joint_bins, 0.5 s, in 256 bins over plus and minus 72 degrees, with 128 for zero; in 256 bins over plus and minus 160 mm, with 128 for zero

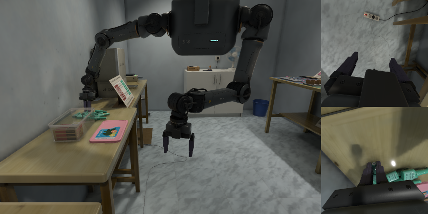R joints 7 85 -120 52 46 29 98, 45 -774 20, 28 9 -96, -30 95 0, 14. L joints 8 -6 -38 86 -1 -96 40, 390 -38 14, 0 0 -100, 0 -100 0, 94. Torso joints 441. Base. Camera 1043 107 408, -91 -30 -29, -31 95 -1

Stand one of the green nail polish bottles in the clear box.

123 130 128 128 139 128 133 36 128 128 128 128 128 128 128 255 128 128 128 128
